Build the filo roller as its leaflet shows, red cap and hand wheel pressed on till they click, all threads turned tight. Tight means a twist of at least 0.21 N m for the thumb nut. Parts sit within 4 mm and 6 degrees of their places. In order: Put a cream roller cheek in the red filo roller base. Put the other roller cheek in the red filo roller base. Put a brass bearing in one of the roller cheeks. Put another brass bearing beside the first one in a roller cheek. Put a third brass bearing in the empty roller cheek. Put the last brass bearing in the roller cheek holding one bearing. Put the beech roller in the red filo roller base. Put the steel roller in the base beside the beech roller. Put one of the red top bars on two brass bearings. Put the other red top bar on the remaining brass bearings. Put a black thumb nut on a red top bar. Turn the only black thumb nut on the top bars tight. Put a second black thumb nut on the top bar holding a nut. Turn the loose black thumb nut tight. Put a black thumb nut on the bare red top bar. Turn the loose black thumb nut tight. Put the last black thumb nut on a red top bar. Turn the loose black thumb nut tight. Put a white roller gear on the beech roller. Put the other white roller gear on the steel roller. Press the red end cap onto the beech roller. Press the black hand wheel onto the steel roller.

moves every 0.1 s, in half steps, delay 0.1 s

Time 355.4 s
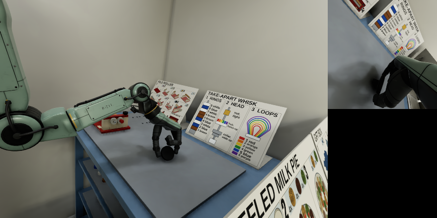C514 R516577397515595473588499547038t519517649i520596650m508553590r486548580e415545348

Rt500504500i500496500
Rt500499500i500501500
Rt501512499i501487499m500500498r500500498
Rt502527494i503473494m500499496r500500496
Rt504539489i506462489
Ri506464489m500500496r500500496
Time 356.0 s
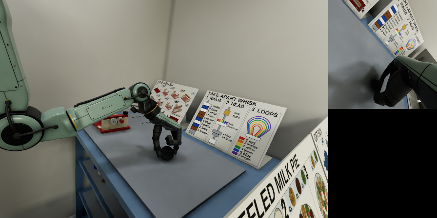C514 R516577397515595473588499547031t519521649i519590650m508553588r486548578e415545348

Rt504539489i506461488m500500496r500500497
Rm500500496r500500497
Rm500500496r500501497
R500498500m500500496r500501497
R500482500
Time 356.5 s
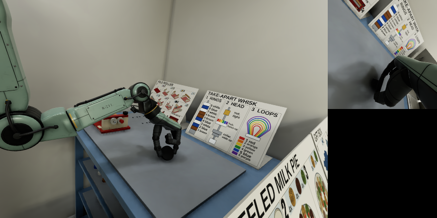C514 R516576397515595473588499547030t519522648i521590650m508552581r487549573e415545348

R498464502500500502500m500500497r500501497
R481452512503500507500
R460452526507498514500m500501498r500501498
R433468543511496523500
R415486553514496530500m500502499r500502499
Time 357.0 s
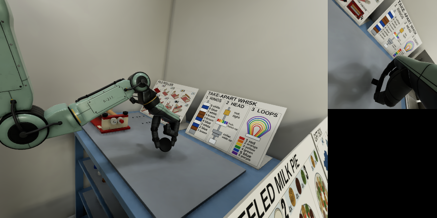C514 R512567400511596476588502548030t519522648i521590650m508553577r486550569e417544349

R408496558517496532500
R405498559517496534500
R405500559517496534500
R407500559517496534500
R405500559517496534500
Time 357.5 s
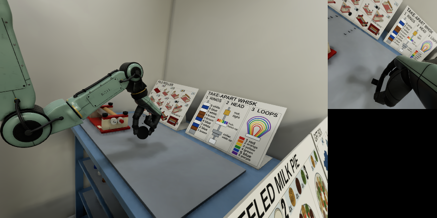C514 R483565418481598491582521554031t519522648i521590650m508554576r486552568e416544351

R407500559519496535500
R412502554517496532500t505539489
R424504547514496528500
R447512536510498519500
R470520524
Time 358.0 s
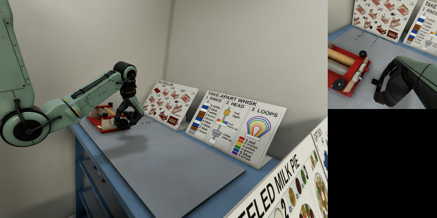C514 R461565431457590503573533560031t520522649i521590650m508554576r486552568e414544352

R487514512
R495504503502500502500
hold
hold
R495502505502500502500
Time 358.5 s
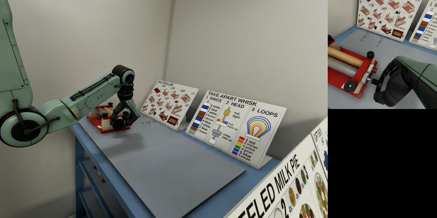C514 R457568435453588505571534561031t520522649i521590650m508554576r486552568e413544351

R492502510503502503500t506539489
R489502514
R489502514502500500500
R492500508
R497500503
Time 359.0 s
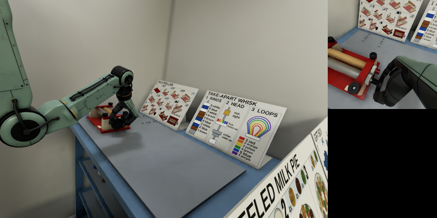C514 R454568437452588506571534561031t521522649i522590650m508554576r486552568e413544351

hold
hold
R497502503
R494502507
R492502508
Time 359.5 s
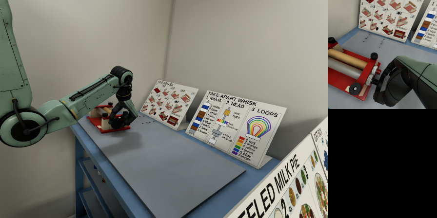C514 R454568438452588507571534561031t520522649i521590650m508554576r486552568e413544351

R490504510
hold
hold
R497504503
R502502498
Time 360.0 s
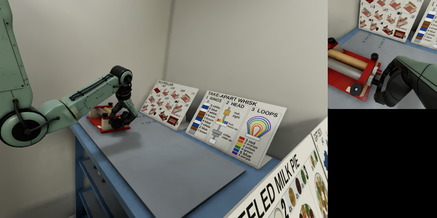C514 R454568438452588507571534561031t519522649i521590650m508554576r486552568e413544351

R505502495
R506502491
R506502493
hold
hold
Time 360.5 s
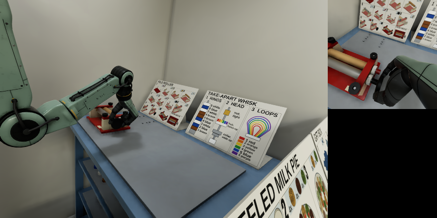C514 R454568437452588507571534562031t522522649i522590650m508554576r486552568e413544351

Rt502521496i501480496
Rt499500500i500500501
R502500498t500499500i500501500
R500502500
R498502502t499500500i500500499
Ri500501500
R506500493t500496500i500505500m500500501r500500501
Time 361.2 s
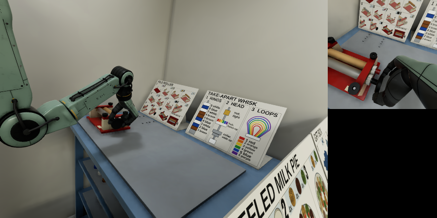C514 R454569437452588507571534561035t522519649i522592650m508554576r486552568e413544351

R516496483t499491499i499510500m500499506r500498505
R522480476t498492500i498509500m500500507r500499506
R522460474t498496500i498504500m500500507r500499506
R514440483t499500500i499499500m500500506r500499506
R505432495i499498500m500499505r500498505
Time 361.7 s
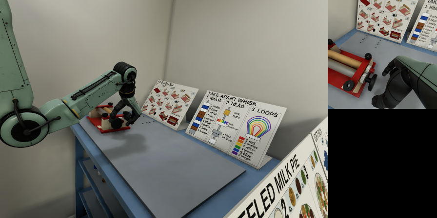C514 R459562432452588507571534561048t520511649i520601650m508554584r486551574e414544351

R502442500t500501500m500499504r500498504
R500458500m500499503
R500478500
Rr500500501
hold
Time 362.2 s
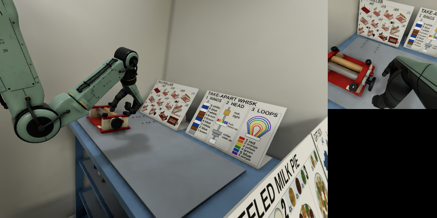C514 R459551432452588507571534561045t520512649i519600650m508552589r487548579e419543356

hold
hold
hold
hold
hold
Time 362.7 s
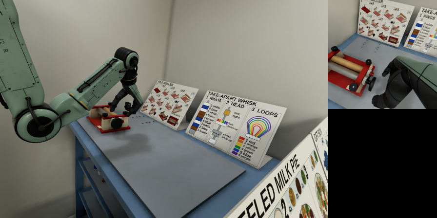C514 R459551432452588507571534561045t520512649i519600650m508552590r487548580e419543356

hold
hold
hold
hold
hold
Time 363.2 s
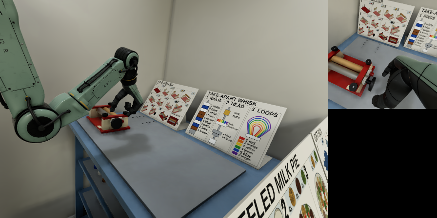C514 R459551432452588507571534561045t520512649i519600650m508552590r487548580e419543356

done
